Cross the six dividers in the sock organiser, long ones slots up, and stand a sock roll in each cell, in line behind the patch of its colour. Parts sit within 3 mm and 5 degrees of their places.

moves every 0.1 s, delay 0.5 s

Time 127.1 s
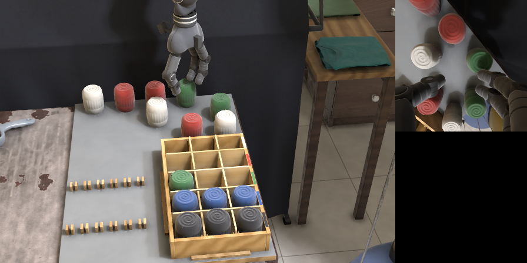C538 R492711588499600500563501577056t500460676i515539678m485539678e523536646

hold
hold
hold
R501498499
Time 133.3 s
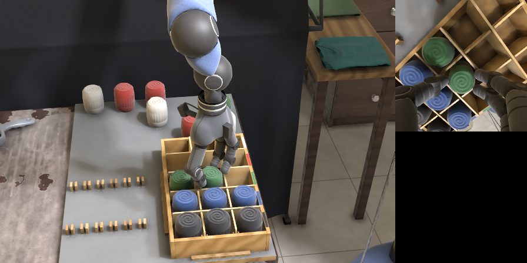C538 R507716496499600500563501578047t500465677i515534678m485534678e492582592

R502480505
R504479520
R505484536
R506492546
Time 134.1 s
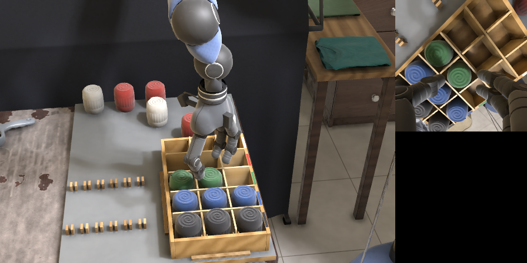C538 R508709502498600500563501578057t500460677i515539678m485539678e494575601

R507501550
R507502551
R506501551
R506501550e520472529
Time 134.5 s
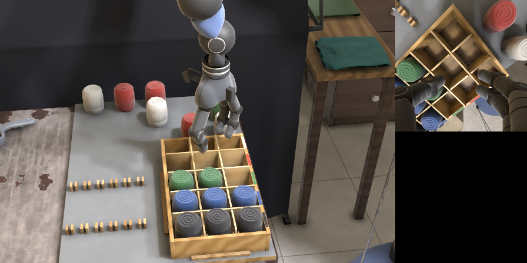C538 R510709523498600500563501578057t500460677i515539678m485539678e501565618

R506501549
R506501547
R506501545
R504500533
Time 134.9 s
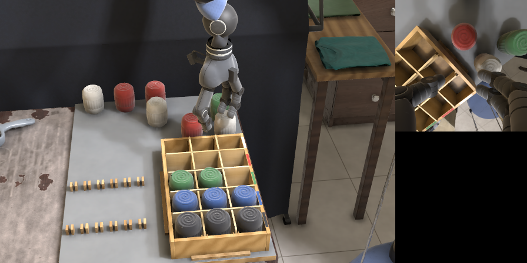C538 R512710546498600501563501578057t500460677i515539678m485539678e509552631

R503500522
R502500511500501500500
hold
R502498500
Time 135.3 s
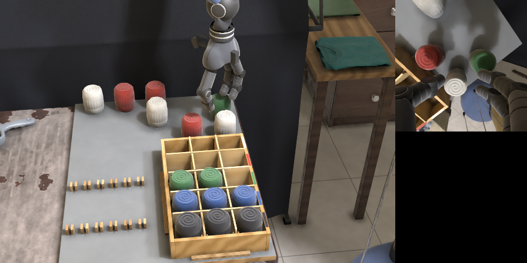C538 R514711568498600501563501578057t500460677i515539678m485539678e517541641

hold
hold
hold
R501508500
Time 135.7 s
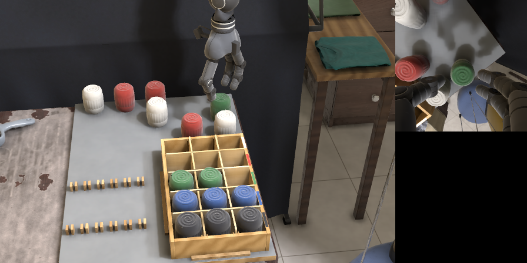C538 R515712576498600500563501577057t500460677i515539678m485539678e519537642

R501516500
R501516500
R500511500t500504500i500496500m500496500
R501505500t500505500i500495500m500495500
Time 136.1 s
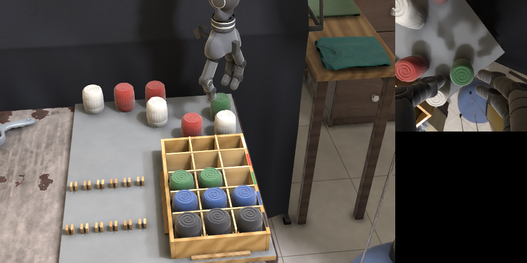C538 R515711576498600500563501577057t500460677i515539678m485539678e519537643

R502501500t500505500i500495500
Rt500505500i500495500m500495500
R501499500t500501500i500499500m500499500
Rt500504499i500497499m500498499
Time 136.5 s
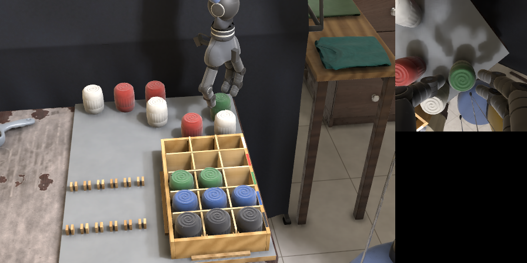C538 R515718576499600500563501577056t500460677i515538678m485538678e516542640

hold
R501498500t500505499i500496499m500497499
R501494500
R501488500m500497500
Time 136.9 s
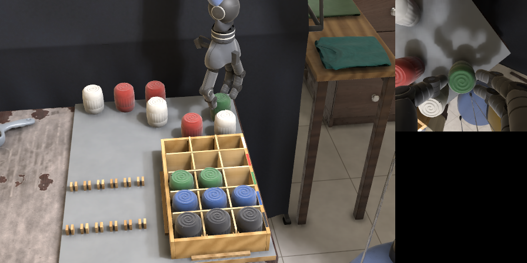C538 R515719576498600500563501577048t500464677i515535678m485534678e516542639

R502477500
R502467499
R502458493e516481514
R504455483e514486512
R505465469e502500502
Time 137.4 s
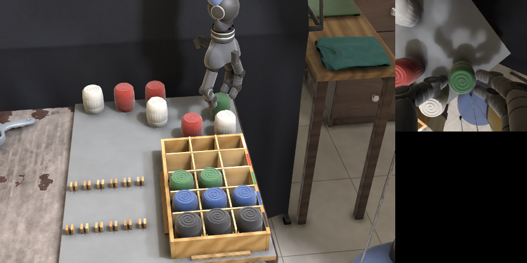C538 R515718576498600500563501577047t500465676i515534678m485534678e517541640

R506478456e488516490
R505491449
R505499446
R506501445
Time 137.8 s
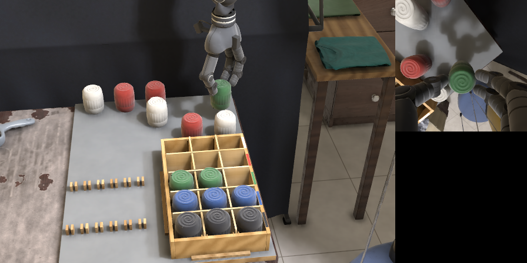C538 R515702574498600500564501577046t500465676i515534678m485534678e523532646

R507501446501499500500
R508501447
R508500448
R507500447
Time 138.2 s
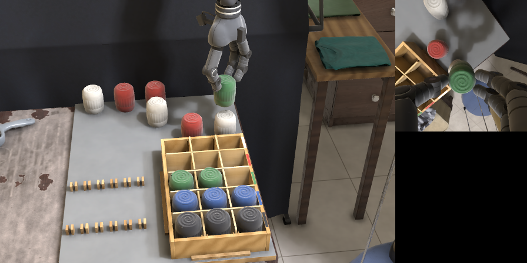C538 R517694555498600500564501577046t500466676i515534678m485534678e515543638

R507501447
R507501449e481529456
R506500453e484523458
R505500464
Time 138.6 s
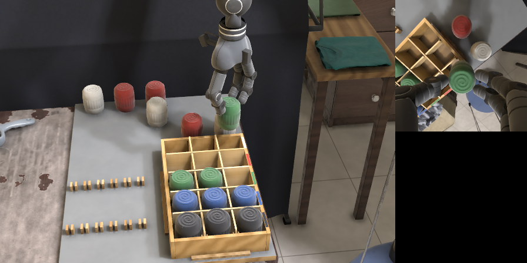C538 R520695531499600500563500578045t500466676i515534678m485533678e503560622

R504499476
R503498489
hold
hold
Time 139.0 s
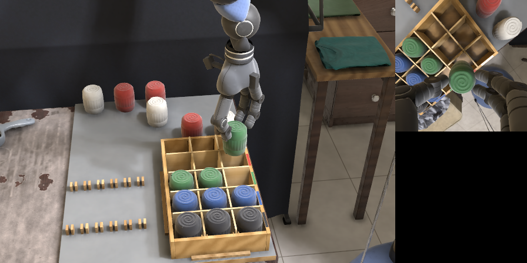C538 R522696507499600500563500578045t500466676i515534678m485533678e494574602

R501499500
R501500499
R503505497
R504512496499500500500
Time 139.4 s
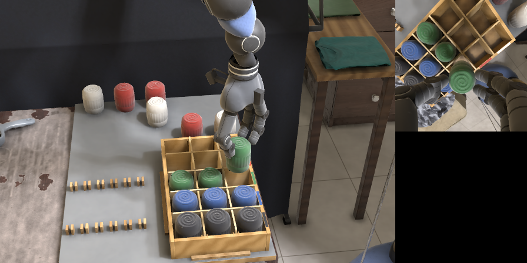C538 R523696498499600501563500578045t500466676i515534678m485533678e493578595

R503520498
R503526500
R502529500
R502527500
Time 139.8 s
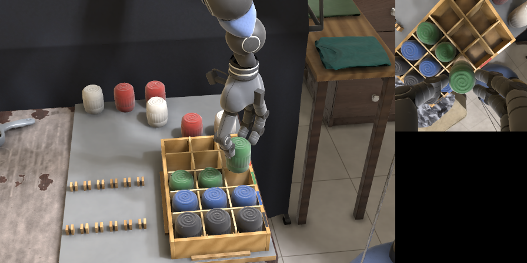C538 R523697498499600501563500578045t500466676i515534678m485533678e492578594

R501519500
R502511501
R502505500t500501500i500499500m500499500
Rt500499500i500501500m500501500
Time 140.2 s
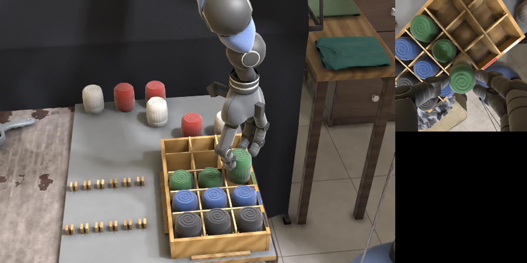C538 R524708497499600500563500578045t500466676i515534678m485533678e493584592

R501499500t500498500i500502500m500502500
Rt500496500i500504500m500504500
Rt500495500i500504500m500505500
hold
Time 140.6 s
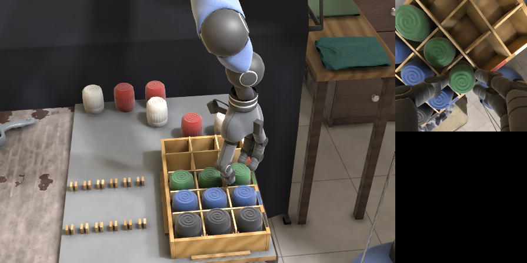C538 R524716497499600500563501578045t500466676i515534678m485533678e493587591

hold
Ri500501500
R502498501
hold
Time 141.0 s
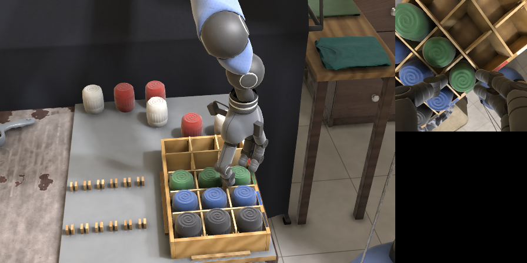C538 R523716497499600500563501578051t500463677i515536678m485536678e493587591

hold
hold
R501488501
R498478504
R488477516
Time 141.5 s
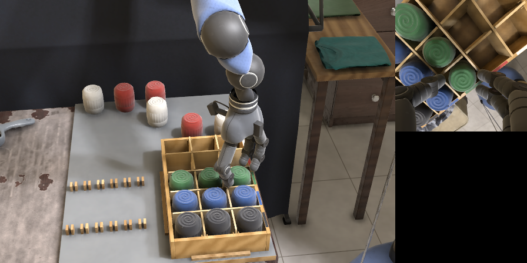C538 R524716497499600500563501578056t500460677i515538678m485539678e493586592

R478482529
R471490537
R469497539
R468500540
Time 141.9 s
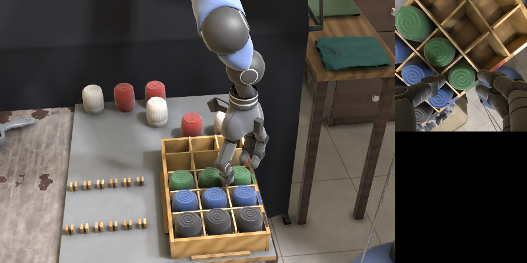C538 R523712498499600500563501578056t500460677i515539678m485539678e493584594

R467501540
R467501540
R468501540
R468500540
